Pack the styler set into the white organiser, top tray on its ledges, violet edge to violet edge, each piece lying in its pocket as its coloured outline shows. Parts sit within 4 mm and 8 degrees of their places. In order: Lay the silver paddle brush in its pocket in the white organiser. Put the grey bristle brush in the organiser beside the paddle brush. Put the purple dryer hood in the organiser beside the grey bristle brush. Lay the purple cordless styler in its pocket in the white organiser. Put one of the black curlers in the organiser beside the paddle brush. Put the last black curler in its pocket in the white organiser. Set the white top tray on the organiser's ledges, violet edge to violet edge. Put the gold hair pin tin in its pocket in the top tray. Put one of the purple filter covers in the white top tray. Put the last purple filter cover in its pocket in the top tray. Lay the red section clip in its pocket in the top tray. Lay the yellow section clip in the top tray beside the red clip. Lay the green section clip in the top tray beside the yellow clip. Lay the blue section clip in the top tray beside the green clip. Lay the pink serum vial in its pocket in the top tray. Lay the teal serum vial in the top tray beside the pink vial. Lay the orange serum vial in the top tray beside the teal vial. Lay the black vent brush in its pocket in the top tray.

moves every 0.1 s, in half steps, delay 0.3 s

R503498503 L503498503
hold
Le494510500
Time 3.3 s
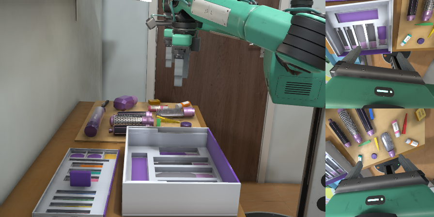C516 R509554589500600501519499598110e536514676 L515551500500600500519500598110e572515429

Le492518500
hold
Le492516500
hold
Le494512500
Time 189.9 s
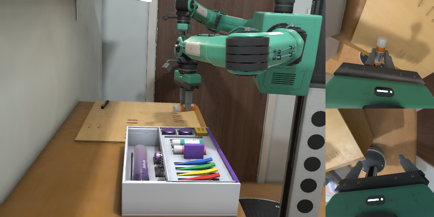C516 R524554692499600500512500599110e574521767 L523588554500600501459499591025e552526469

L495484367499520499500
L493490369499520499500
L495500373497520500500e585514490
L495510378497520500500e571518496
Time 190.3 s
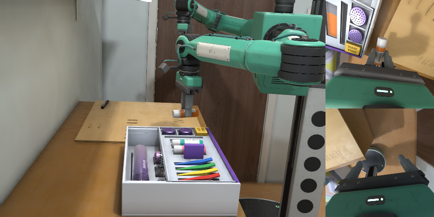C516 R524554691499600500512500599110e574521767 L522584526500600501474499596025e581528457

L497516397497516500500e551512499
L497514425499512501500e530506501
L499508458
L501502484
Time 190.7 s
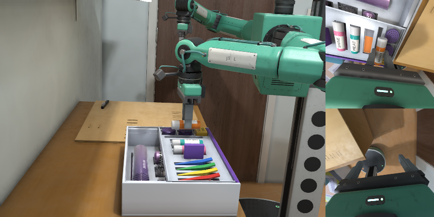C516 R524554691499600500512500599110e574522766 L521584502500600501487499599025e601531454

hold
hold
hold
hold
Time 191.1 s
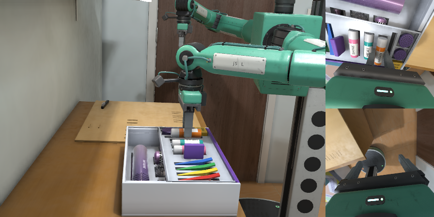C516 R524554691499600500512500599110e574521766 L520587491500600500492500600025e606532454

L501496504
L500496506
hold
hold
hold
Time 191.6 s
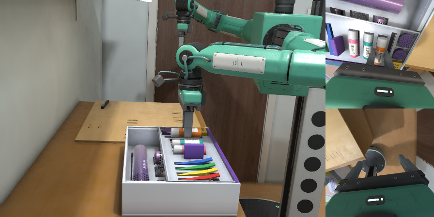C516 R524554691499600500512500599110e574521766 L520587491500600500492500600025e606532454

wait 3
L503508500
L506518500
L506520500
L501518501
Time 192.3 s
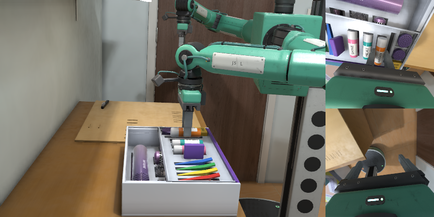C516 R524554691499600500512500599110e574521766 L520587491500600500492500600025e606532454

L501510501
L501502501
hold
hold
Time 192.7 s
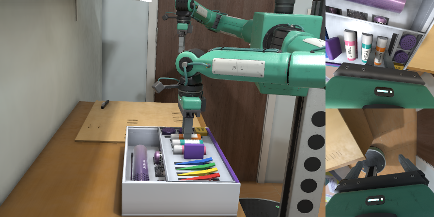C516 R524554691499600500512500599110e574521766 L520592491500600500492500600025e606532454

L501498501500500500510
L501498501500500500504
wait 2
L503492500
L503484500
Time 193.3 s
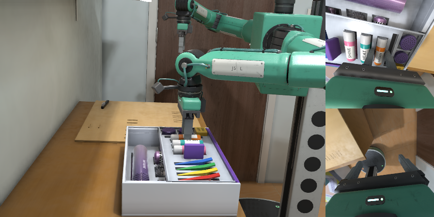C516 R524554691499600500512500599110e574521766 L520592491500600500492500600029e606532454

L501470504
L500454506
L485454527500492500500
L464468566500480500500
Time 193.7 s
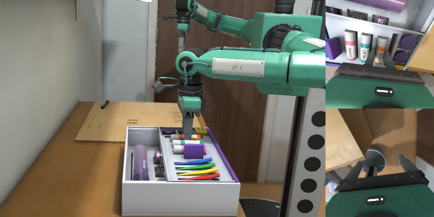C516 R524554691499600500512500599110e574521766 L520590491500600500492500600029e606532454

L447484596500472500500
L437498609500468500500
L437504612500466500500
L440506611500466500500e375482538
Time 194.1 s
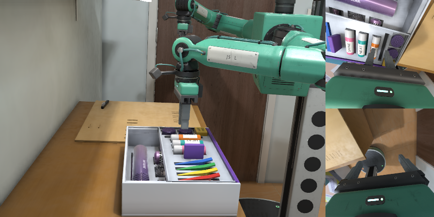C516 R524554691499600501512500599110e574521766 L518583495500600500487500599029e599531454

L441506613501466501500e379478545
L439506613500468503500
L437506612500468503500
L437508612501466501500
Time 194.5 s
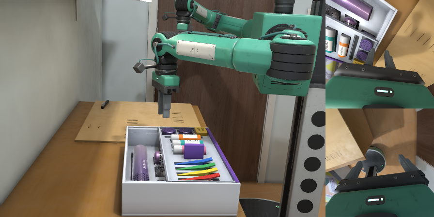C516 R524554691499600501512500599110e574521766 L504582519500600500464500593029e572527460

L438506610501466501500
L439506613501466501500e400496587
L437506612501466501500e407494594
L438508610501468501500e414496601
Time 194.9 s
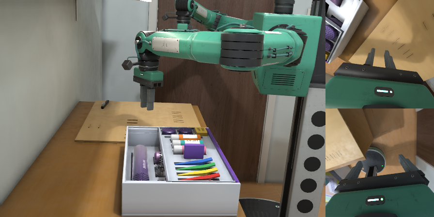C516 R524554692499600501512500599110e574522766 L488585546500600500439500579029e546524473

L438508610500468503500
L437506609500466503500
L437506609501466501500
L437506609501466501500
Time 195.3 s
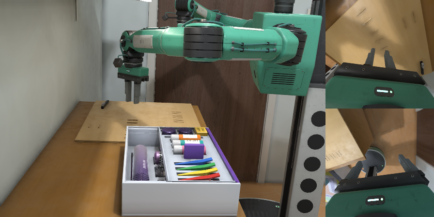C516 R524554692499600501512500599110e574521767 L474586571501600500421501561029e526523494

L437506609500466503500e452508628
L434506609500468503500e463506631
L437506606500468503500e471508636
L441506602500468503500
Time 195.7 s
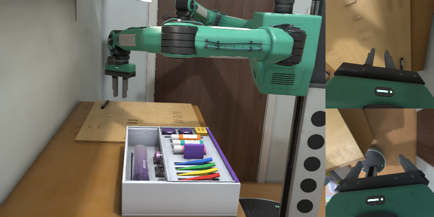C516 R524554692499600500512500599110e574521767 L461588596501600500408501539029e512525518

L449504584500474503500
L463502559501482501500
L478500529501488501500
L492498506
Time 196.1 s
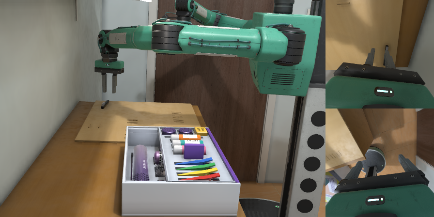C516 R524554692499600500512500599110e574521767 L447590620501600499401501516029e505526548

hold
hold
hold
hold
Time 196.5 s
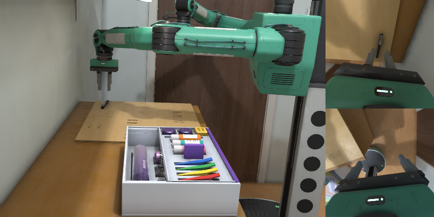C516 R524554692499600500512500599110e574521766 L442591629501600500400501506029e505529561

hold
L501498493
hold
hold
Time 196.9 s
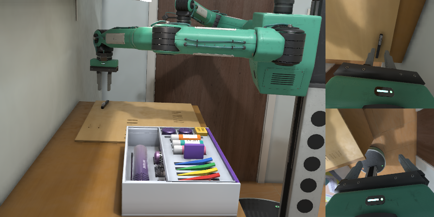C516 R524554692499600500512500599110e574521767 L441591629501600500400501506029e505528561

hold
L506518503501502501500
L507540507501504501500
L504556504
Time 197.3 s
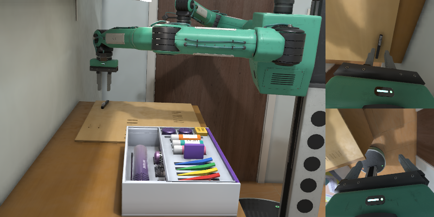C516 R524554692499600500512500599110e574521767 L441591628500600500400500506029e505528560

L503560500e500532520
L504552499
L504532499
L503516497
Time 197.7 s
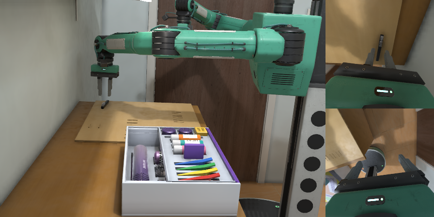C516 R524554692499600500512500599110e574521767 L442598629500600500400500508029e505533561

hold
hold
hold
hold
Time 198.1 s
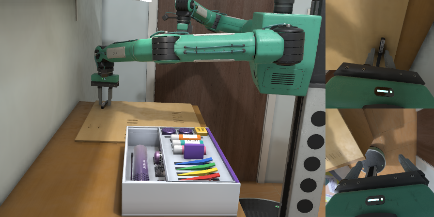C516 R524554692499600500512500599110e574521767 L442607629500600500400500508029e506537562

hold
L501498499500502500481
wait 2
L503498497500498500497
hold
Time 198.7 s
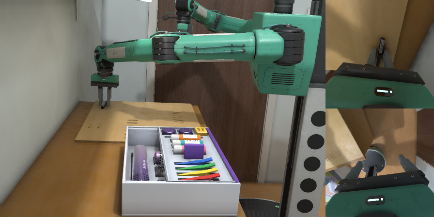C516 R524554692499600500512500599110e574521767 L442607630500600500400500509013e506537562

hold
L503494497
L504476496
L508456489500502500500
L526452458500514500500
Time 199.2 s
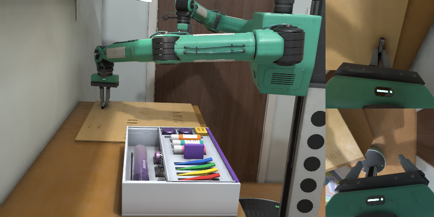C516 R524554692499600500512500599110e574521767 L442607629500600500400500508011e506537562

Re496502499 L545458424500524500500e499468394
L556468398500530500500e506470373
L563478391501534499500e519482368
L566484388500536497500e529488372
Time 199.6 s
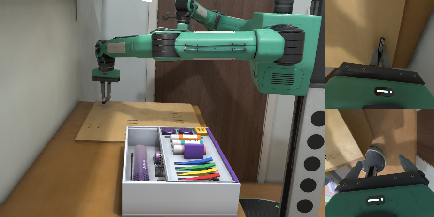C516 R524554692499600500512500599110e574521767 L444600626500600500401500512011e505533555

L566482388499534499500e536488379
L567484390499534499500e543488386
L566484391500534497500e550492390
L566486388500534497500e557492394
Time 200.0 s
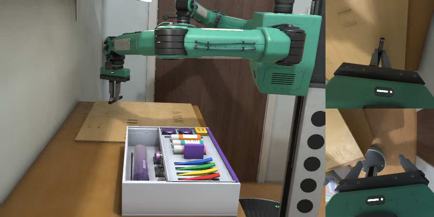C516 R524554692499600500512500599110e574522767 L457595603499600500407499536011e509527526

L564484387500534497500
L566484388500534497500
L564482390499534499500
L564484390499536499500
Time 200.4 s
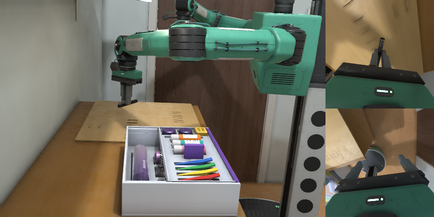C516 R524554692499600500512500599110e574522767 L471591580499600500419499558011e520525501

L566484391499536499500
L566484391499534499500e599498423
L564484390500534497500
L564482390500534497500
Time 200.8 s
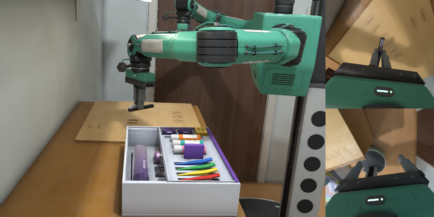C516 R524554692499600500512500599110e574522766 L483589559499600500434499575011e538525480

L566484391499534499500
L564484393500534500500
L564484393499534499500
L562486398499532499500
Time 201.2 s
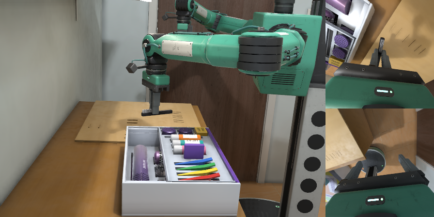C516 R524554692499600500512500599110e574522766 L498585532500600500459500591011e562526464

L555492408499530499500
L536512440499520499500
L518528473
L505522491
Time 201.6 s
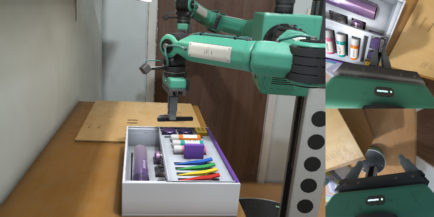C516 R524554691499600500512500599110e574522766 L512582509500600500483500599011e588529455

hold
hold
L503498503
hold
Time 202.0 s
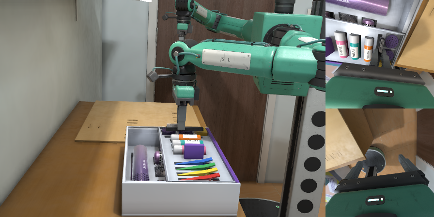C516 R524554691499600500512500599110e574522766 L516586500500600500492500600011e598530454

hold
L503498503
L501498504
L501498504
hold
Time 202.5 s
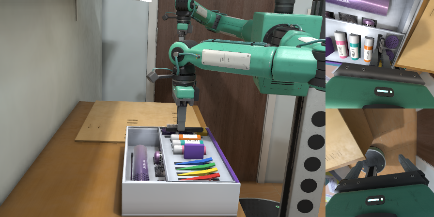C516 R524554691499600500512500599110e574522766 L516586500500600500492500600011e597530454

hold
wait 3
L501502493499502510500
L501506487499502518500
L503510489499502516500
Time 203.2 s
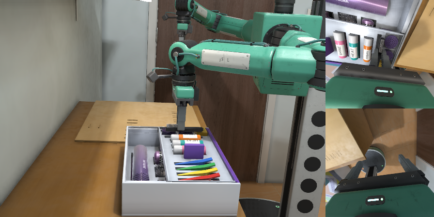C516 R524554691499600500512500599110e574522766 L516586501500600500492500600011e597530454

L503514497
L503512500
L504506501500500497500
L504506501501498490500
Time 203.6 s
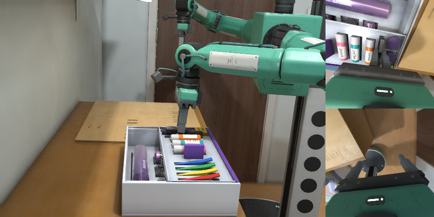C516 R524554691499600500512500599110e574522766 L516588499491600499493500600011e603531454

L501510501503498483500
L499508501501500487500
hold
hold
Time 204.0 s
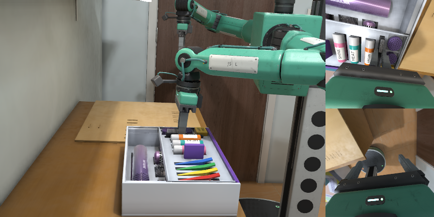C516 R524554691499600500512500599110e574522766 L517590499493600499493500600011e602530454

L504496501
hold
hold
L501498501500500500504
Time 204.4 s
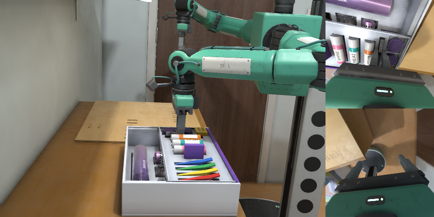C516 R524554691499600500512500599110e574522766 L516592499500600500493500600011e598530454

hold
L503492500
L503484500
L501474501
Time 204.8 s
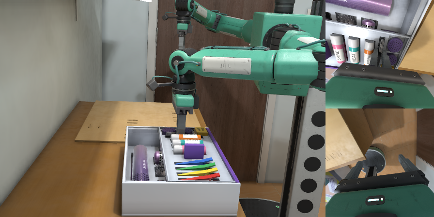C516 R524554691499600500512500599110e574522766 L516592499500600500493500600015e598530454

L500466500
L501454490
L501440473e507506501
L501438456e513508501
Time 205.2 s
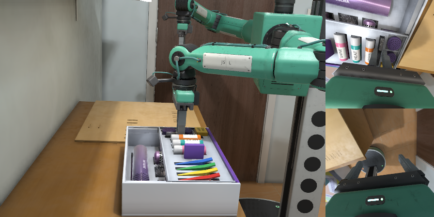C516 R524554691499600500512500599110e574522766 L516589499500600500493500600015e599530454

L500444445e513508501
L500456445
L501472459499500499500
L501484479
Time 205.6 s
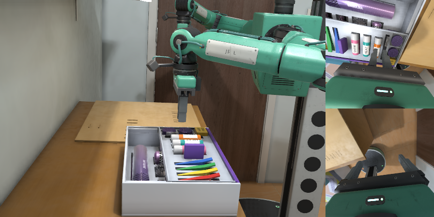C516 R524554691499600500512500599110e574522766 L516576491500600500493500600015e601531454

L501492493
hold
hold
hold
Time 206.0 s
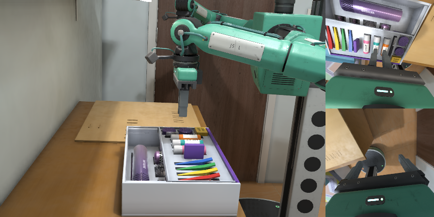C516 R524554691499600501512500599110e574522766 L516570484500600500493500600015e603532454

L507486515500500500540
L515472531500500500540
L521458545500500500540
L524454550500500500540
L519460546500500500535
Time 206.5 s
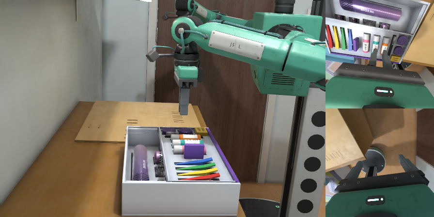C516 R524554691499600501512500599110e574522766 L517569486500600500493500600028e603532454

L515472534
L510484518
hold
hold
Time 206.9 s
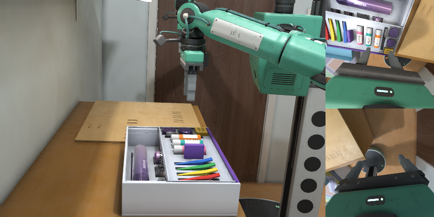C516 R524554691499600500512500599110e574522766 L521560495500600500493500600056e601531454

L501498501
hold
hold
hold
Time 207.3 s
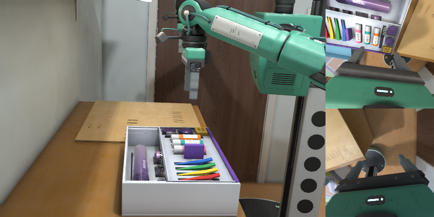C516 R524554691499600500512500599110e574522766 L522559496500600500493500600090e600531454

hold
hold
hold
hold
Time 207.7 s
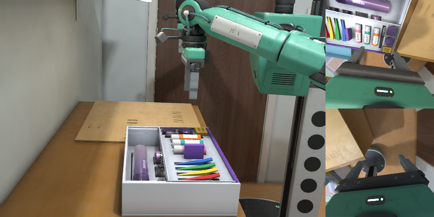C516 R524554691499600500512500599110e574522766 L522559497501600500493500600090e600531454

hold
hold
hold
hold
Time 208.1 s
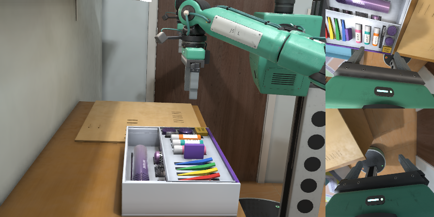C516 R524554691499600500512500599110e574522766 L522559497501600500493500600090e600531454

done
